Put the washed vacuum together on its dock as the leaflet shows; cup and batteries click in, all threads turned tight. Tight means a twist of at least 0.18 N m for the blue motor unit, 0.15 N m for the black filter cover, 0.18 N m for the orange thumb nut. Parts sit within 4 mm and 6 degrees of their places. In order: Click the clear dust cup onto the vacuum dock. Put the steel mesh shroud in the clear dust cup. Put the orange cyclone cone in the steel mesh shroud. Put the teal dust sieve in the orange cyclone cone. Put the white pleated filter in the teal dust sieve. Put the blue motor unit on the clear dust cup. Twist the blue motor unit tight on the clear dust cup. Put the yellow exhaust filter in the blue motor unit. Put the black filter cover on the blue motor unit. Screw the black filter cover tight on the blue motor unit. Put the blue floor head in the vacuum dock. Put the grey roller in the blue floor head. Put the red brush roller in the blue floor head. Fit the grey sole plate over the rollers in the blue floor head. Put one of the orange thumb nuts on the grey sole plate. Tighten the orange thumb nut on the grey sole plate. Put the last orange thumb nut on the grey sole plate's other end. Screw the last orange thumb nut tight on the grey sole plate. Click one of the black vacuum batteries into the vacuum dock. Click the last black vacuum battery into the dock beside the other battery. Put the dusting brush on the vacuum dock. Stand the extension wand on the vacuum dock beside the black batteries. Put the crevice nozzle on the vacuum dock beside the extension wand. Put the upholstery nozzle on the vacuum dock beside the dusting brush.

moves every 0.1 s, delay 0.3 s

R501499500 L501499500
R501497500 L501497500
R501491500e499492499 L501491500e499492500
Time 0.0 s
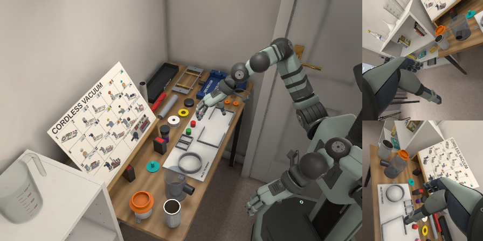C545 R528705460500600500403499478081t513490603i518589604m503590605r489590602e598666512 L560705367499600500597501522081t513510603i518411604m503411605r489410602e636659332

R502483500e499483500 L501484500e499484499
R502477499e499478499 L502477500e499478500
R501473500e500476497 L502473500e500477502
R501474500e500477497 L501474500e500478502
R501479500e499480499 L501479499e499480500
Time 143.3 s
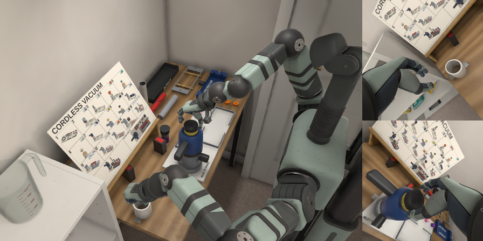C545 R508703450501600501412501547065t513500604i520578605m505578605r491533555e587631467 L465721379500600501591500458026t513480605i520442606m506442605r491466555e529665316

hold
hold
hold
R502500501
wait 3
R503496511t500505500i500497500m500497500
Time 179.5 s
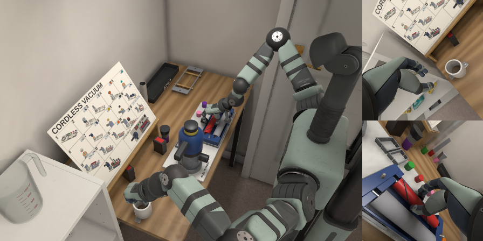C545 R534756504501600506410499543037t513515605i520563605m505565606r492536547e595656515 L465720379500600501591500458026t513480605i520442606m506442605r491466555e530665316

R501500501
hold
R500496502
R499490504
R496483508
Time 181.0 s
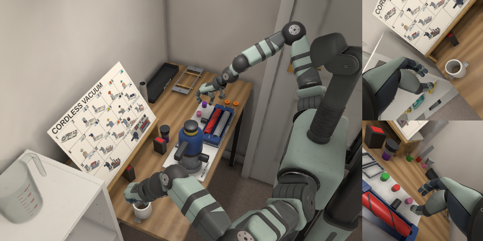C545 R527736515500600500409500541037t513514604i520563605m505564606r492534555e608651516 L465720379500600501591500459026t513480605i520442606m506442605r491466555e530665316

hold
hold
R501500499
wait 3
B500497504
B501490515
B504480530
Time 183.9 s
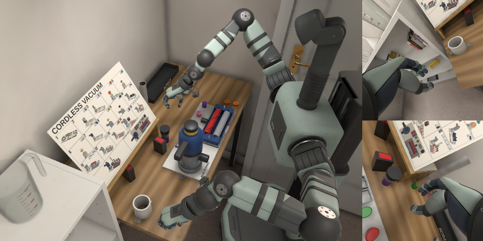C545 R490736509500600500400500499037t513514604i520563605m505564606r492534555e564651544 L493720359500600501600500501026t513480605i520442606m506442605r491466555e578665330

R489510515493490494500e495513507
R488510521492487495500e495515508
R488510528491483497500e496519511
R490509537491480500500e497522513
R494508545492479503500
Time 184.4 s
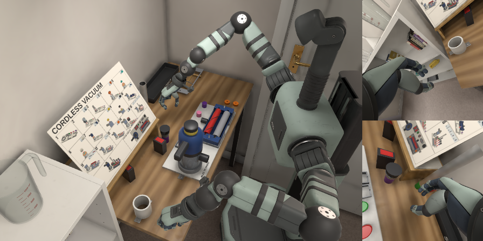C545 R486740514510599491402509485037t513514604i520563605m505564606r492534555e562656547 L493720359500600501600500501026t513480605i520442606m506442605r491466555e578665330

R499507551494477506500
R506507555497475509500
R513506557499475511500
R519505556502475511500
R524504553504476510500
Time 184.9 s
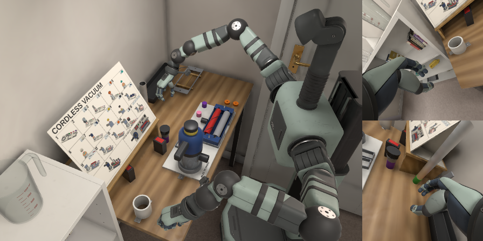C545 R482745537512598483415501447037t513514604i520563605m505564606r492534555e562667554 L493720360500600500600500501026t513480605i520442606m506442605r491466555e578665330

R526503547504479508500
R525503538504482507500
R522502528504485505500
R516500519503490503500t500501500
R509499509501495501500
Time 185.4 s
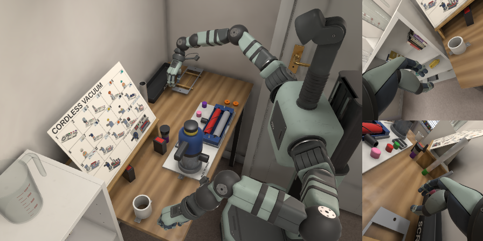C545 R493748566500600491447492416037t513514604i520563605m505564606r492534555e564678560 L493720360500600500600500501026t513480605i520442606m506442605r491466555e578665330

hold
hold
hold
hold
hold
R501498498
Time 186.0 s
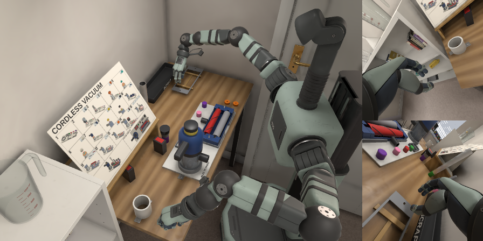C545 R499749573497600494459493409036t513515604i520563605m505564606r492534555e566681561 L493720360500600500600500501026t513480605i520442606m506442605r491466555e578665330

hold
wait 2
R503499496t500497500i500503500m500502500
R505501494
R503512497500500501500
R500524501t500499500
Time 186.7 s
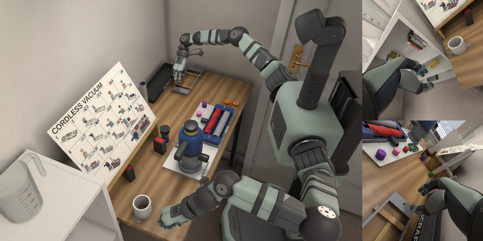C545 R499749573497600494458493409036t513515604i520563605m505564606r492534555e566680561 L493720360500600500600500501026t513480605i520442606m506442605r491466555e578665330

R499528503
R499524503
R500514502
hold
hold
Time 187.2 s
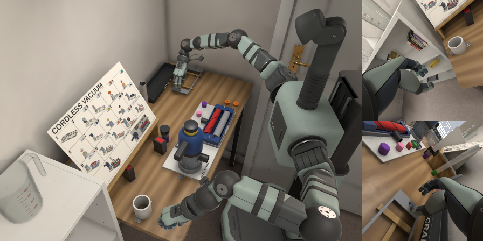C545 R499757573496600494458493409041t513513604i520566605m505566606r492534555e565685562 L493720360500600500600500501026t513480605i520442606m506442605r491466555e578665330

hold
R501503499501500500500t500502500i500498500m500498500
R501508500502500500500t500505500i499498500m500497499
R502511500t500502500m500498500
R501510499i500499500
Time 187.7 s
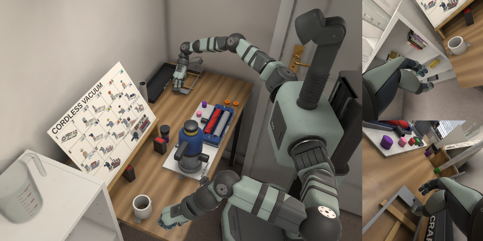C545 R499761573496600494458493409041t513513604i520566605m505566606r492534555e564689562 L493720360500600500600500501026t513480605i520442606m506442605r491466555e578665330

Rt500499500
R501500500
hold
Rt500503500i500496500m500496500
R501499499t500505500i500495500m500494500
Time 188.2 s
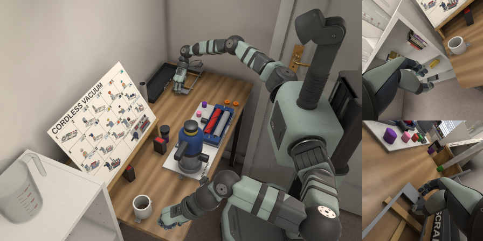C545 R499766573496600495458494409036t513515604i520564605m505564605r492534555e563691561 L493720360500600500600500501026t513480605i520442606m506442605r491466555e578665330

Ri500495500
Rt500505500i500495500m500494500
Rt500501500i500499500m500499500
Rt500507498i499498499m500497498
Rt501513497i499495498m500495497r500500498
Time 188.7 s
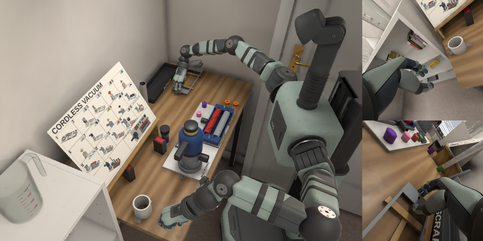C545 R499766574496600495458494409029t513517605i520559606m505559606r492534555e563692561 L493720360500600500600500501026t513480605i520442606m506442605r491466555e578665330

Rt501516496i499493498m500493497
Rt501514497r500500497
hold
Rm500493498r500500498
Rr500500498
hold
R502494497r500500498
R503484493
R506478482t501514497r500500498
R511478467
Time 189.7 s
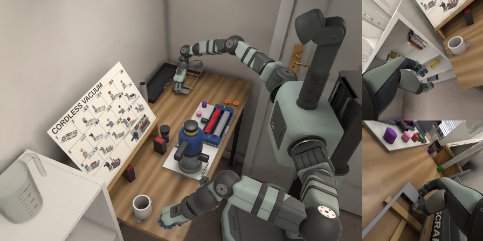C545 R499766573496600495458494409027t513519604i520559605m506559605r492534551e563692561 L493720360500600500600500501026t513480605i520442606m506442605r491466555e578665330

R515481456501500500500
R516484451m499493498r500501499
R517485449e508462487
R518485448500499499500e506465485
R518485448501500499500e508469486
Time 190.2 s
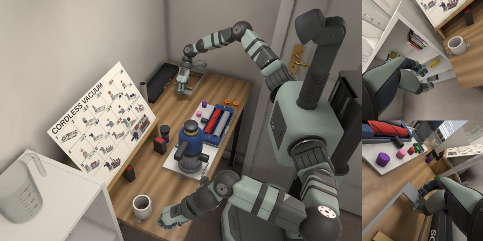C545 R502757561496600496458494409027t513519604i520559605m506559605r492534549e568674561 L493720360500600500600500501026t513480605i520442606m506442605r491466555e578665330

R518486448501500499500r500501499
R518486448
R518487449
R518489449
R519491448501500499500
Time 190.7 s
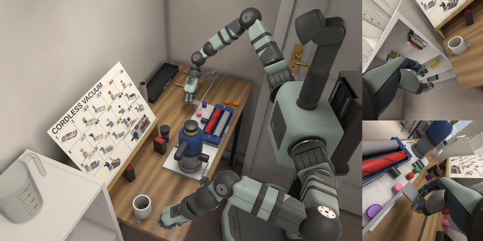C545 R512749530497600497458496409027t513519604i520559605m505558605r492535547e574655554 L493720360500600500600500501026t513480605i520442606m506442605r491466555e578665330

R519495449
R520500449e492493488
R521505452
R520511456500499500500
R517515464
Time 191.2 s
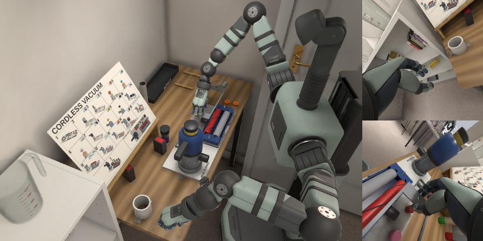C545 R522745502497600499458498409027t513519604i520559605m505558605r492536547e575645545 L493720359500600501600500501026t513480605i520442606m506442605r491466555e578665330

R512516476
R508512487
R504506496
hold
hold
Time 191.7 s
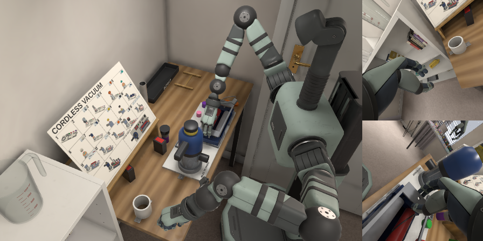C545 R530752482498600499459498409027t513519604i520559605m505558605r492536547e564646538 L492721359500600501600500501026t513480605i520442606m506442605r491466555e578665330

hold
R500499500
hold
R500500500
R499501501
R499502501501500499500
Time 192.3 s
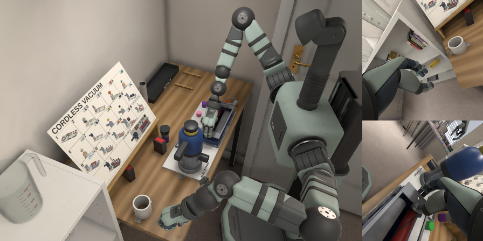C545 R531752482498600498459497409027t513519604i520559605m505558605r492536547e563647538 L493720359500600501600500501026t513480605i520442606m506442605r491466555e578665330

R500502500
R501503500
R502505501
R502509501
R501511501
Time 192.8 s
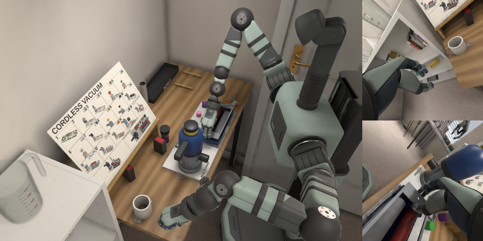C545 R530753482499600499459499409027t513519604i520559605m505558605r492536547e561647537 L493720359500600501600500501026t513480605i520442606m506442605r491466555e578665330

R501507500
hold
R501499500
hold
hold
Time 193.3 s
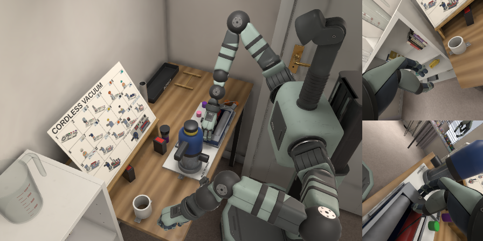C545 R530758482499600499459499409027t513519604i520559605m505558605r492536547e558651538 L492720359500600501600500501026t513480605i520442606m506442605r491466555e578665330

hold
R500500502
hold
hold
hold
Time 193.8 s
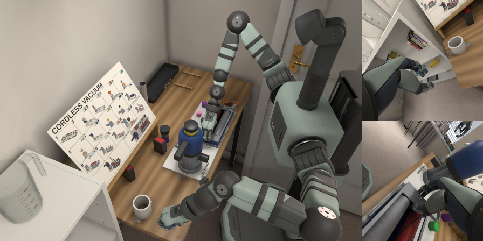C545 R530758482499600499459499409027t513519604i520559605m505558605r492536547e558650538 L493720359500600501600500501026t513480605i520442606m506442605r491466555e578665330

Rt500507499i500497500m500497500
Rt500501500i500499500m500499500
Rt500499500i500501500m500501500
hold
Rt500499500i500501500m500501500
Ri500501500m500501500
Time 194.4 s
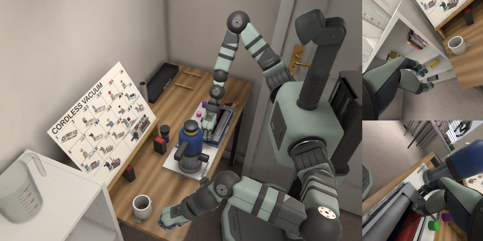C545 R530758482499600499459499409029t513518605i520559605m505559606r492536547e558651538 L493720359500600501600500501026t513480605i520442606m506442605r491466555e578665330

Rt500495500i500505500m500506500
Ri500506500m500506500r500499504
hold
Rr500499505
Rr500499505
hold
